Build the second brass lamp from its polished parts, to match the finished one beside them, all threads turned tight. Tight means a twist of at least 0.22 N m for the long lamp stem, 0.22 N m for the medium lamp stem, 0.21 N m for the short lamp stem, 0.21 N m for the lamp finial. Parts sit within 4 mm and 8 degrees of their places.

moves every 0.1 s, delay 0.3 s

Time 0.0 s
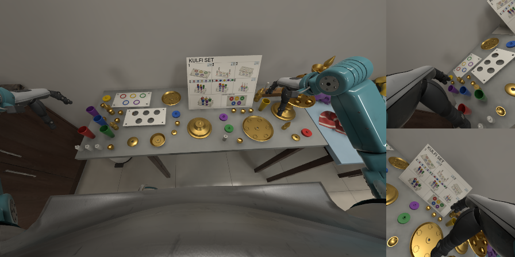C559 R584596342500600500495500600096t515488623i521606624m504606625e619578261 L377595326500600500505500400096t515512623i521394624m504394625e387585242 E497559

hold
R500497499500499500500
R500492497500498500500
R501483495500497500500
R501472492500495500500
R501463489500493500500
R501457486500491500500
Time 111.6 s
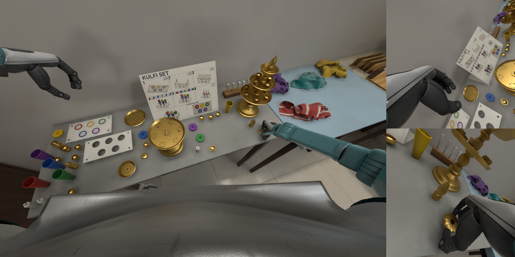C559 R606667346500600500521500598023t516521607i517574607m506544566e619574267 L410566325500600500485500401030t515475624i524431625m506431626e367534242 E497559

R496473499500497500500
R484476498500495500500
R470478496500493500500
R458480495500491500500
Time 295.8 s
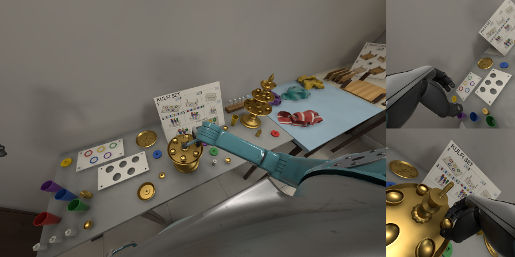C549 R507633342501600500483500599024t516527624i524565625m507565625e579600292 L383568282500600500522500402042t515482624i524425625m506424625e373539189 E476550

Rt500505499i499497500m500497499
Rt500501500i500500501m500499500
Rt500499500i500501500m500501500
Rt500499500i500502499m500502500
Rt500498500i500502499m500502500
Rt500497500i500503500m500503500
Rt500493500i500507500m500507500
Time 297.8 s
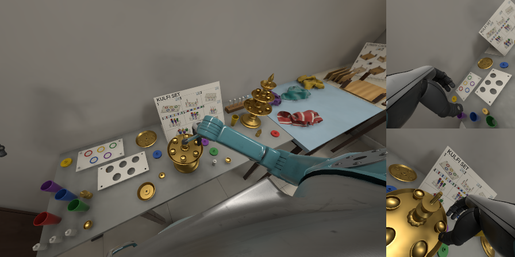C549 R509620343500600500480500598043t515518625i524575625m506576625e579598296 L383568282500600500522500402042t515482624i524425625m506424625e373539190 E476550

R525457509499489500500
R526457509499490500500
R526458509500490500500
R527458509500490500500
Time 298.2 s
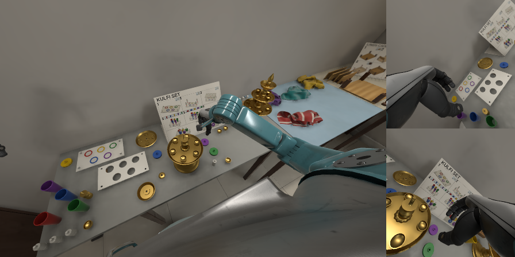C549 R518604346500600500467500594042t515518625i524575625m507575625e589588302 L383568282500600500522500402042t515482624i524425625m506424625e373539189 E476550

R528458510500490500500
R528459510499491500500
R526461509499492500500
R524465509500492500500
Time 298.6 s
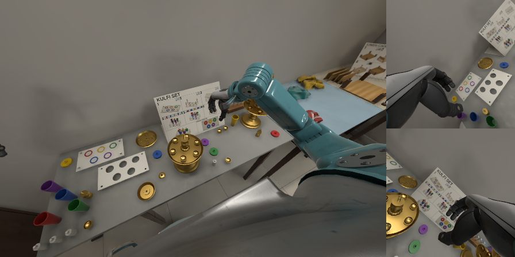C549 R530586350500600500453500588042t515518625i524575625m507575625e598577306 L383568282500600500522500402042t515482624i524425625m506424625e373539189 E476550

R520472507500494500500
R514481505500496500500
R507490502
R503496501
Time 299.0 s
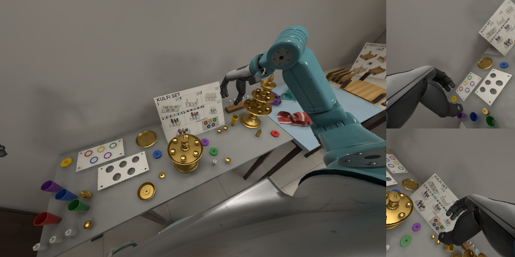C549 R540571354500600500443500582042t515518625i524575625m507575625e604568307 L383568282500600500522500402042t515482624i524425625m506424625e373539189 E476550

hold
hold
hold
B501498505
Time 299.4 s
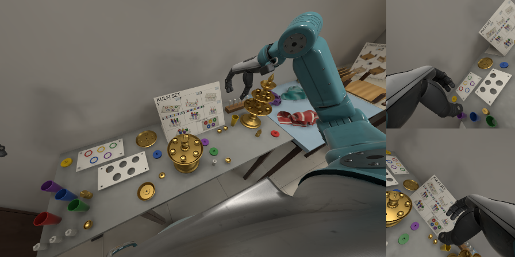C549 R542568354500600500442500581042t515518625i524575625m507575625e605566307 L383568282500600500522500402042t515482624i524425625m506424625e373539189 E476550

B505491518
B509485532
B510483535
B507487526
B505493513
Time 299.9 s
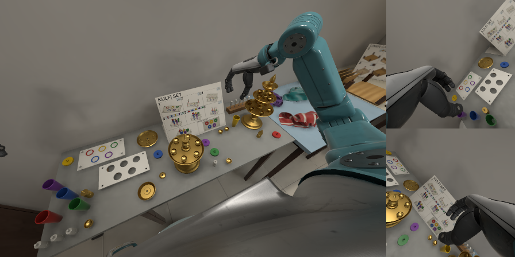C549 R542568354500600500442500581042t515518625i524575625m507575625e605566311 L383568283500600501522501402042t515482624i524425625m506424625e375539189 E476550

B512493513
B523487524
B531482533
B529483530
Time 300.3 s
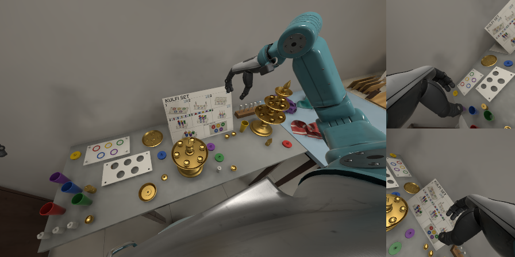C549 R542568354500600500442500581042t515518625i524575625m507575625e604566310 L383568283500600501522500402042t515482624i524425625m506424625e373539190 E476550

B517489518
hold
hold
hold
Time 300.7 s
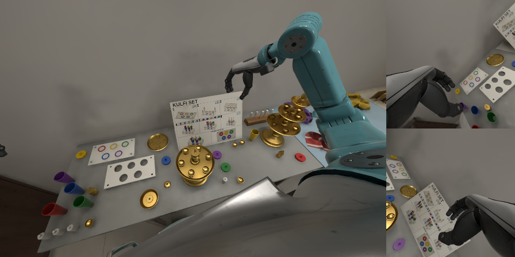C550 R542569354500600499442501581042t515518625i524575625m507575625e604566306 L383568282500600500522500402042t515482624i524425625m506424625e373538188 E476550

hold
hold
hold
hold
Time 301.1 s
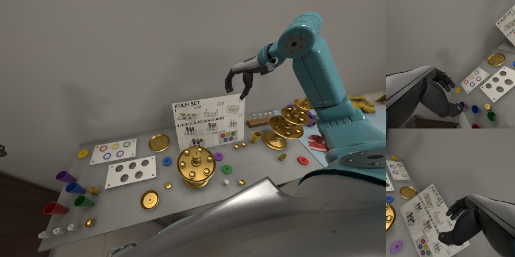C549 R542568354500600500442500581042t515518625i524575625m507575625e605566308 L383568283500600501522500402042t515482624i524425625m506424625e373539190 E476550

hold
hold
hold
R500504500e503501499 L500504500e500505501
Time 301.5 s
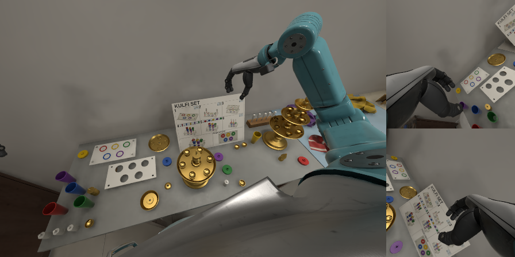C549 R542568354500600500442500581042t515518625i524575625m507575625e605566308 L383568282500600500522500402042t515482624i524425625m506424625e373539190 E476550

R500510500e505504499 L500510500e500512501
R500517500e506509499 L500517500e499518501
R500522501e506513499 L500521501e499521500
R500526500e506517498 L500526501e499522500
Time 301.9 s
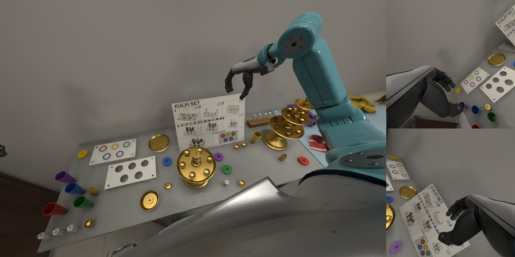C549 R542569354500600500442500581042t515518625i524575625m507575625e606566307 L383569282500600500522500402042t515482624i524425625m506424625e373540190 E476550

R500527500e506518498 L500527500e499523500
R500525500e505518499 L499525500e499522500
R500522500500500500500e504517501 L499523500e499521500
R500523500e503518500 L500523500e499521500
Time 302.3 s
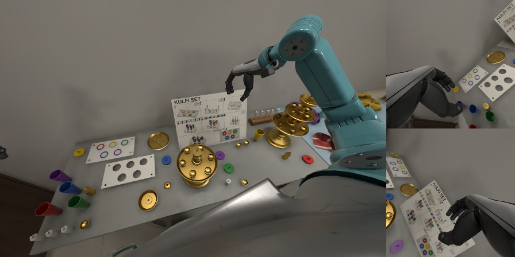C549 R543570352500600500442500581042t515518625i524575625m507575625e609563304 L384570281500600500522500402042t515482624i524425625m506424625e374539187 E476550

R500523500e503517500 L500523500e499520500
R500521500e503516501 L500521500e499519500
R500521500e503517501 L500521500e499519500
R500522500e503517500 L500522500e499518500
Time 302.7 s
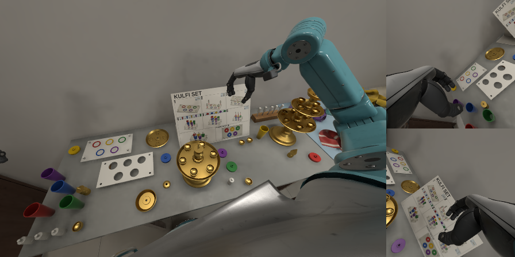C549 R544571350500600500442500581042t515518625i524575625m507575625e612561302 L384571278500600500522500402042t515482624i524425625m506424625e375538185 E476550

R500522500e503516500 L500522500e499516500
R500521500e503516500 L500520500e500515499
R500520500e503515500 L501520500e500515499
R500518500e503514501 L500518499e500514499
